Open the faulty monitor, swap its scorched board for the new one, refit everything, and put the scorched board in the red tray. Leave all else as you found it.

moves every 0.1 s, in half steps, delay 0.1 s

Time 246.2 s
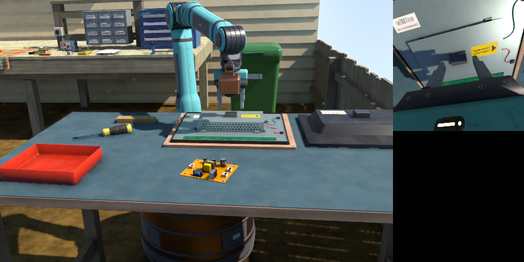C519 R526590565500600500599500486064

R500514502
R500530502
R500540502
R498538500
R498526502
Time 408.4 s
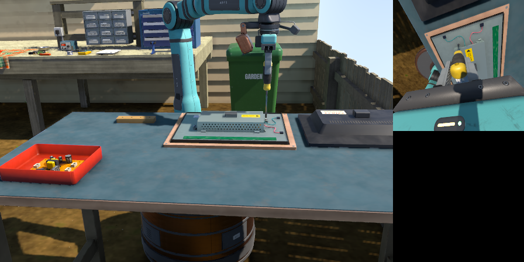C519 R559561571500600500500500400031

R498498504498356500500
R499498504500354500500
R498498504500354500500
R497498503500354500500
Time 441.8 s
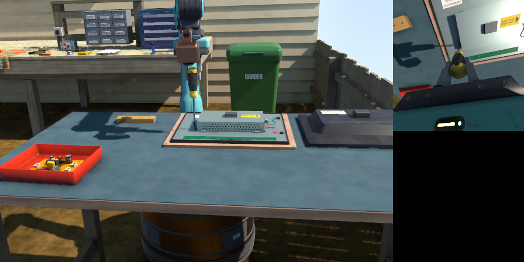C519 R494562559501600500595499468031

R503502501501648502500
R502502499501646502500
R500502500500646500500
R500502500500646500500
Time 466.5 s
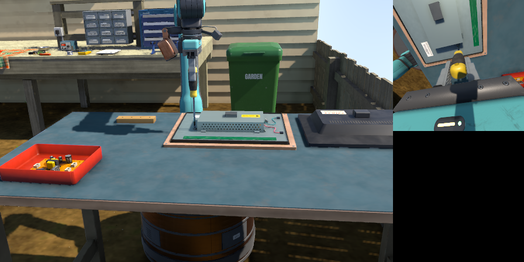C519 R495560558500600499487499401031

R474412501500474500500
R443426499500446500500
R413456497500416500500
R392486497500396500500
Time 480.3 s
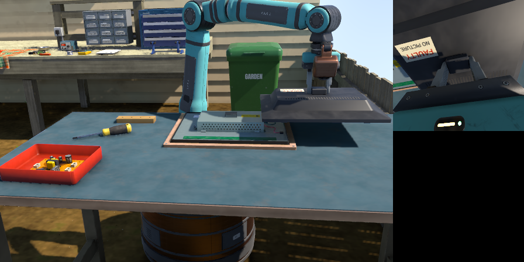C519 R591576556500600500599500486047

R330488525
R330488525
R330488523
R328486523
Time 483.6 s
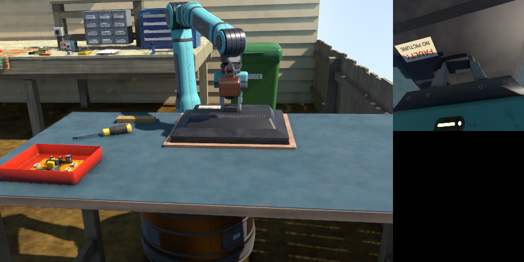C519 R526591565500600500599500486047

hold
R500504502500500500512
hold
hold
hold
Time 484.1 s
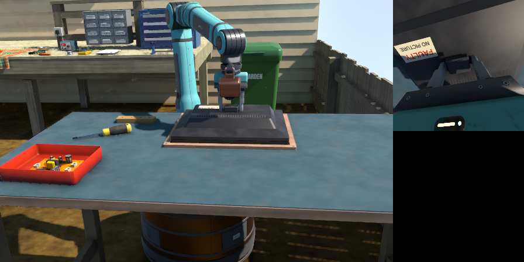C519 R526592565500600500599500486059

R498504502
R498512502
R498518502
R498526502
R500528502
hold
R500522502
R500512502
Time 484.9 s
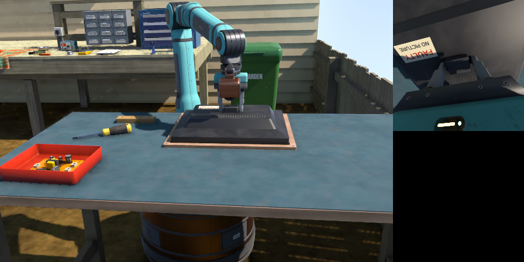C519 R526592565500600500599500486059

R500504502
R500496502
R500494502
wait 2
R498494502
hold
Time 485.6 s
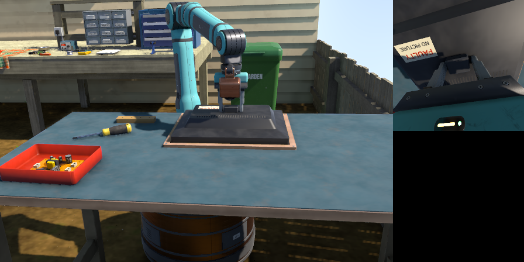C519 R526592565500600500599500486059

hold
hold
R500498502500500500460
R500498502500500500460
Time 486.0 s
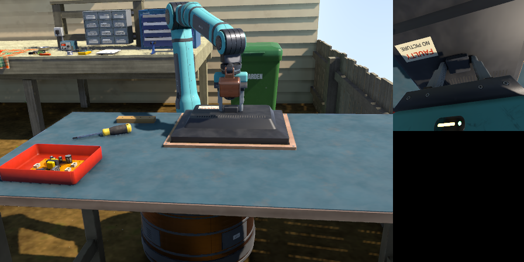C519 R526592565500600500599500486051

R500498502500500500460
R500498502500500500490
R500496502500500500490
R500492502500500500490
hold
hold
hold
hold
hold
R500498502
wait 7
R500498502500500500535
hold
hold
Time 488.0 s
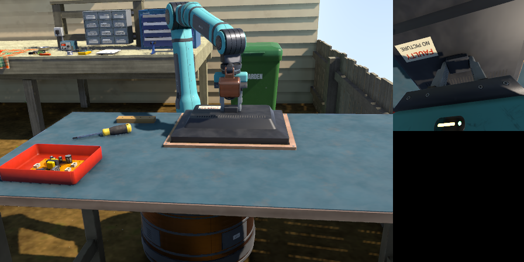C519 R526592565500600500599500486062

hold
R498494502
R498478502
R498458502
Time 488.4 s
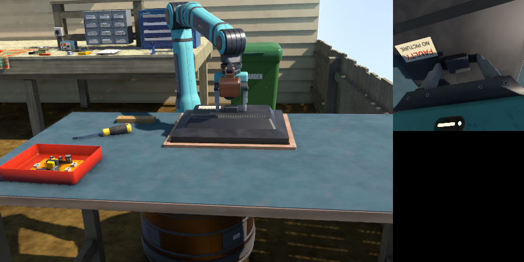C519 R526591565500600500599500486082

R500432502
R500412502
R500396502
R500388502
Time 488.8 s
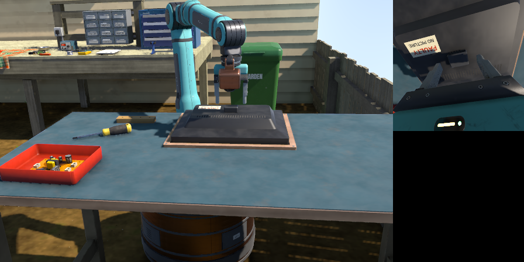C519 R526581565500600500599500486082

R500396502
R500410502
R498432502
R498452502
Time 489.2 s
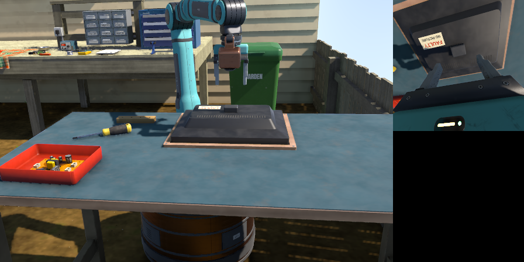C519 R526565565500600500599500486082

R498472502
R500486502
hold
hold
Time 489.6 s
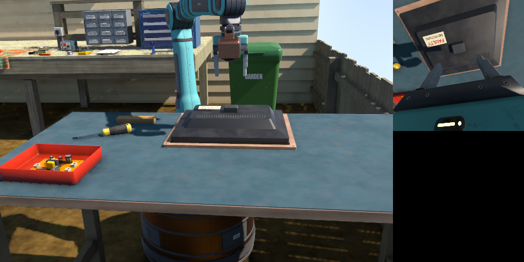C519 R526561565500600500599500486082

hold
hold
hold
hold
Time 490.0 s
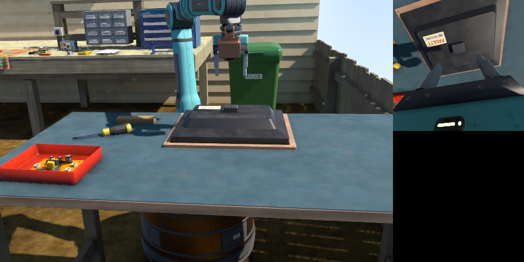C519 R526561565500600500599500486082

hold
hold
hold
hold
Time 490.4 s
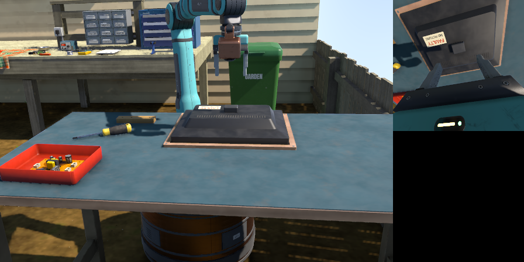C519 R526561565500600500599500486082

done
